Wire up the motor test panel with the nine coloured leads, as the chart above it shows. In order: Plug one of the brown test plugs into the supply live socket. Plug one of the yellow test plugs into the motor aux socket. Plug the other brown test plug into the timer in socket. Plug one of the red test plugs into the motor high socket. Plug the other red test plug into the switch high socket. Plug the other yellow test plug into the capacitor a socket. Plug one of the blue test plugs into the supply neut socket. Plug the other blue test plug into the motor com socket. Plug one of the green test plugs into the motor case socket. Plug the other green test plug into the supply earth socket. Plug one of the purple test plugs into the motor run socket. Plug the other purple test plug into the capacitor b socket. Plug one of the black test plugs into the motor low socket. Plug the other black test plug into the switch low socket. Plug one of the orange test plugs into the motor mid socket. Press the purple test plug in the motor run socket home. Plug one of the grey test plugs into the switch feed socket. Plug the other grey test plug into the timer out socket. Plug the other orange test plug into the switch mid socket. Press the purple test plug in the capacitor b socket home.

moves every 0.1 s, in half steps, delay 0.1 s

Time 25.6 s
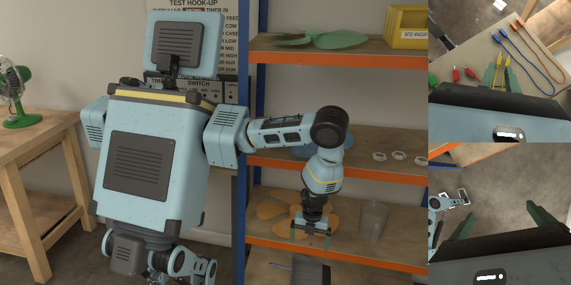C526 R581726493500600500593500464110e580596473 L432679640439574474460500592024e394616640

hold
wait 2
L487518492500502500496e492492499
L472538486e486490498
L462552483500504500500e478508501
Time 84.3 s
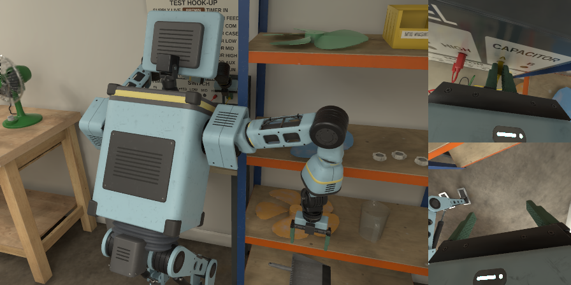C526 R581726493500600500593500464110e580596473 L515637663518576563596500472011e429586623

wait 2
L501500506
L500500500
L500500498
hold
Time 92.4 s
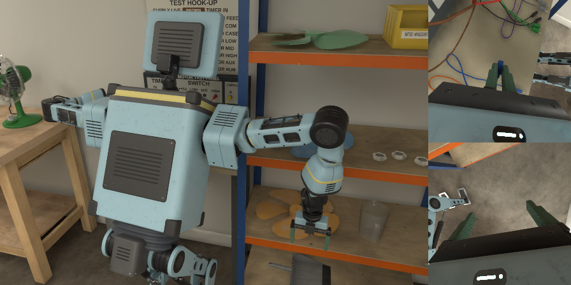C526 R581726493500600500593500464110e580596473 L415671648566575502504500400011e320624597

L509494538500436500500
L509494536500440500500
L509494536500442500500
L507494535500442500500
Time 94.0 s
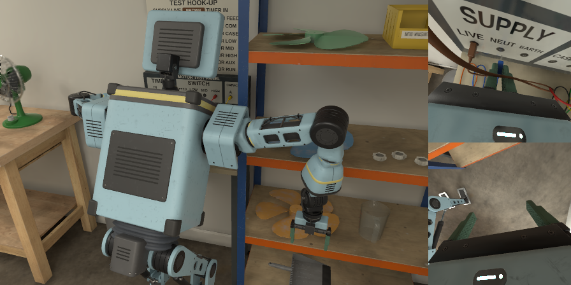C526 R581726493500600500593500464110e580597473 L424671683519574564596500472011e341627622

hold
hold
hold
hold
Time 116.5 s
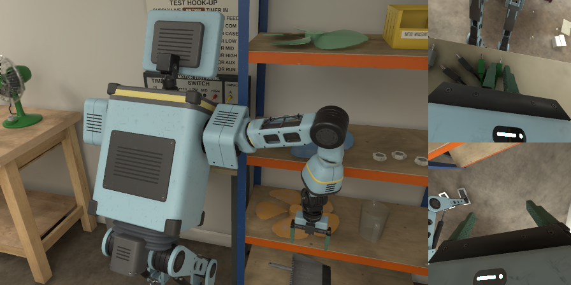C526 R581726493500600500593500464110e580597472 L460694609478574437406500533017e396648637

hold
hold
L500500500500500500483
hold
hold
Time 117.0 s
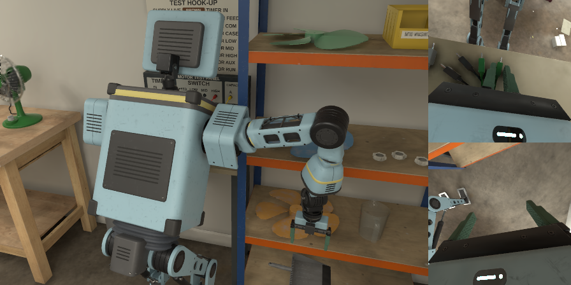C526 R581726493500600500593500464110e580597472 L460694609478574437406500533011e396648637

hold
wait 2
L496482487e496486503
L493458475500498500500e487476506
L492428473500490500500e477468509
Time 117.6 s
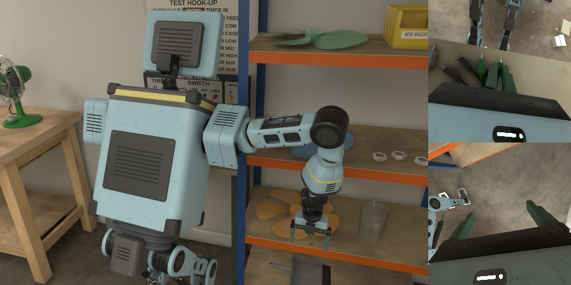C526 R581726493500600500593500464110e580596472 L459690606478575437406500533011e394645638

L489412480500478500500e462464509
L489430505500452500500e429470503
L490462531498426500500e400484491
L491484551498412500500e388492481
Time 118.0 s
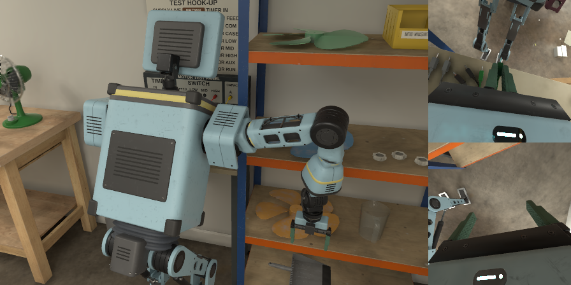C526 R581726493500600500593500464110e580596472 L457676606495575434400500507011e380639638

L494490558498410500500e391492473
L496492562498412500500e399490468
L495492564500412500500e406488463
L496492562500412500500e416482463
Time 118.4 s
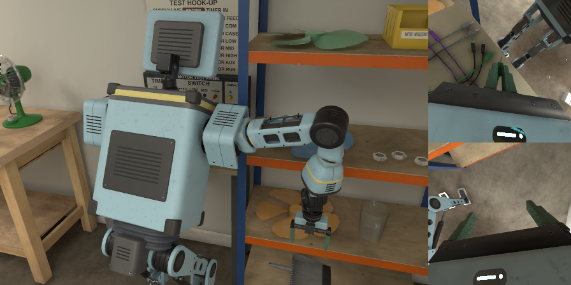C526 R581726493500600500593500464110e580597472 L456674618537574444417499444011e358637632

L494490560500412500500
L494492558500412500500
L493492556500414500500
L493492552500422500500
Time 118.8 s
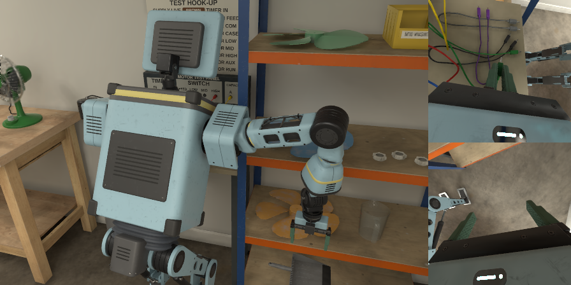C526 R581726493500600500593500464110e580597472 L455672631564574479469500405011e344633624

L496492548500426500500
L496494546500428500500
L494494548500428500500e506520501
L493492550500424500500e523544509
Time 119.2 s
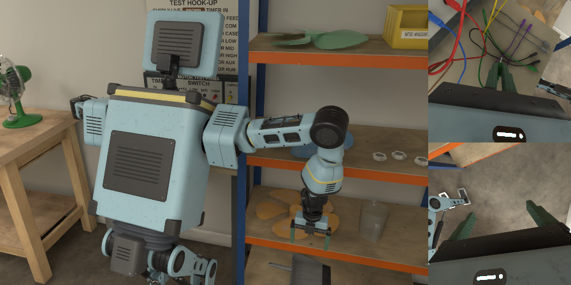C526 R581726493500600500593500464110e580596472 L453671642565574516523500403011e342633622

L493492554500418500500e543546522
L492492557500412502500
L494492562500410502500
L495494566502414500500
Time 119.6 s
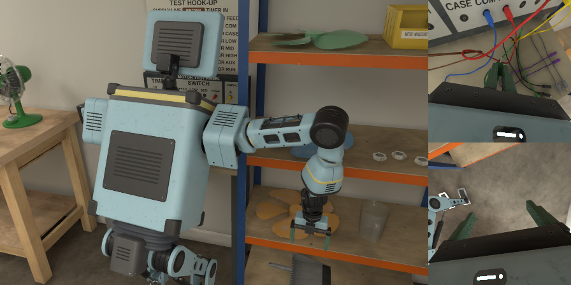C526 R581726493500600500593500464110e580597472 L452669653544575550575499434011e354641629

L504502575502434500500
L511510582500458502500
L513512568500478502500
L512510546e521498507
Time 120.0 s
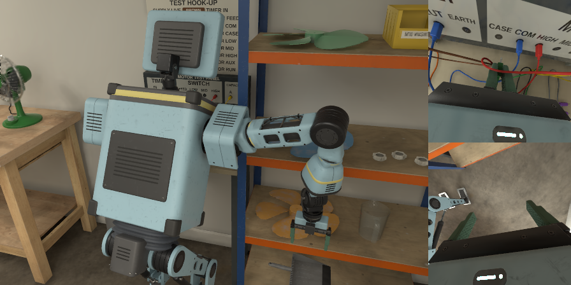C526 R581726493500600500593500464110e580597472 L453670671519574564596500472011e368644634

L507506525e508494503
L502502512
L501502504
hold
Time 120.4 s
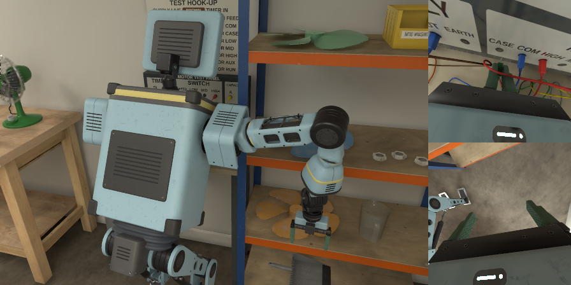C526 R581726493500600500593500464110e580597472 L454671674519574564596500473011e369643634

hold
hold
hold
hold
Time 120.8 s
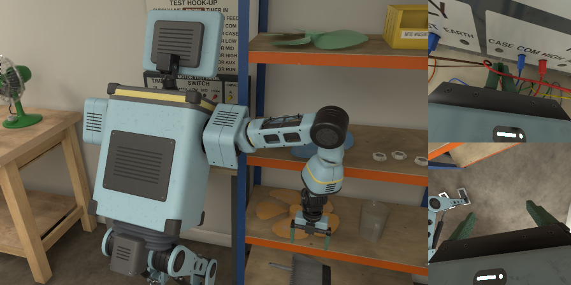C526 R581726493500600500593500464110e580597472 L455671674519574564596500472011e369643634

hold
hold
hold
hold
L498500500
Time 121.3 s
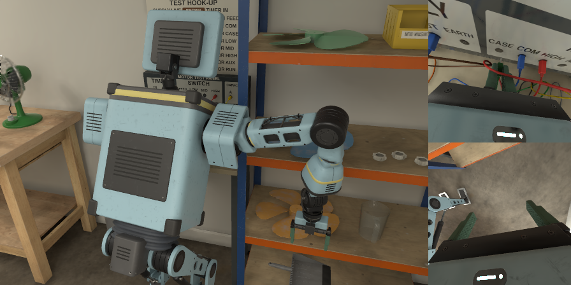C526 R581726493500600500593500464110e580597472 L455671674519574564596500472011e369643634

L496496501
L496494503498500500500
L496494503
L496496503498502502500
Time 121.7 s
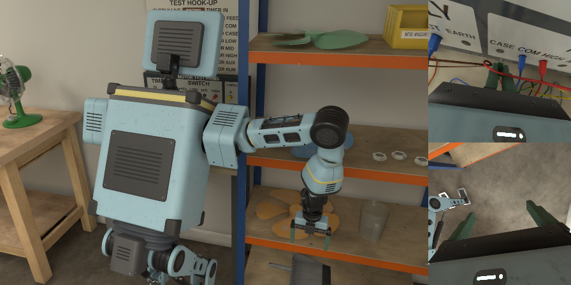C526 R581726493500600500593500464110e580597472 L454670675519575564596500472011e368643634

L496496503
L495496505
L499498508
L503498508
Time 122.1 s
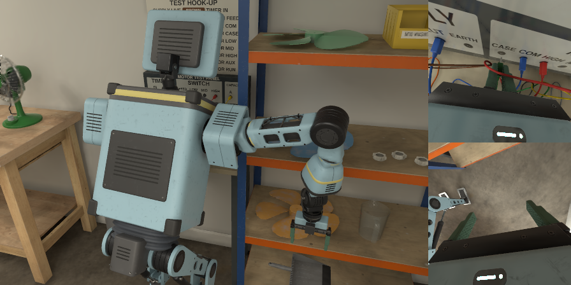C526 R581726493500600500593500464110e580597472 L453669676519575563596500472011e367642634

L505500509
L503500510
L503500510
L503500510
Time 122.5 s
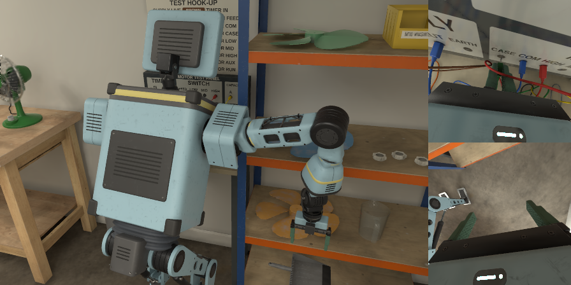C526 R581726493500600500593500464110e580597472 L453669678519575563596500472011e368642635

L505500509
L505500511
L504500515
L506500515
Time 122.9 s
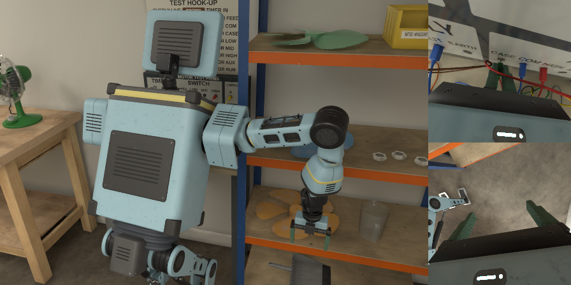C526 R581726493500600500593500464110e580597472 L454669680518576563596500472011e369642635

L506500515
L506500515
hold
L504500515
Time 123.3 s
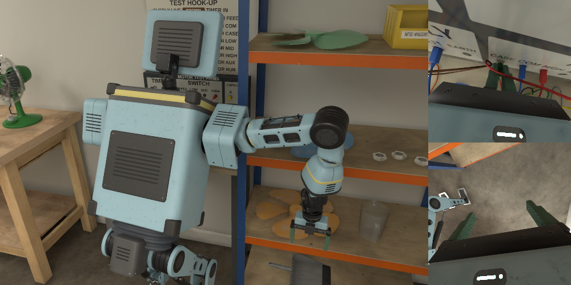C526 R581726493500600500593500464110e580597472 L454669680518576562596500472011e370642635

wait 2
L506500517
L508500519
L507500523
L507500521
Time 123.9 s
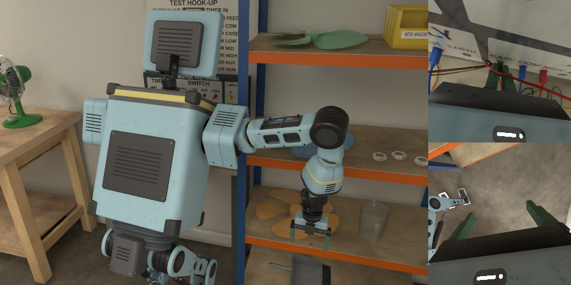C526 R581726493500600500593500464110e580597472 L454669681518576562596500472011e370642635

L507500521
hold
hold
L503500508
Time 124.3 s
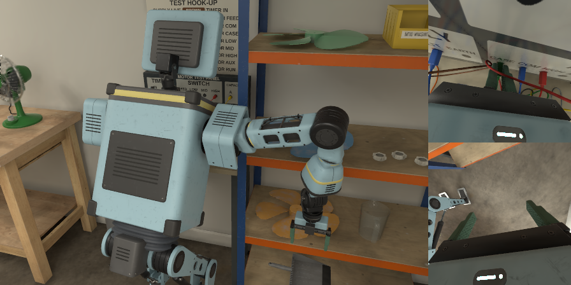C526 R581726492500600500593500464110e580597472 L454669681518577562596501472011e370642635

L500500498
L501500496
hold
hold
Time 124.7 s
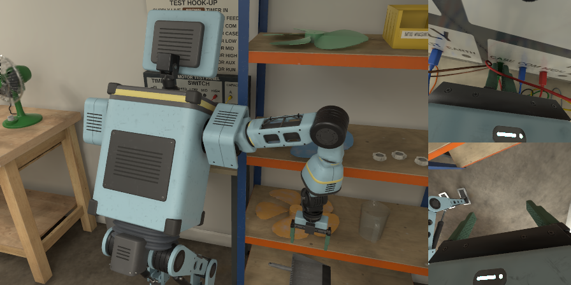C526 R581726493500600500593500464110e580597472 L454669681518575563596500472011e370642635

L500500498498500500513
L501496496
L496482485500500500500
L490466468e490482501
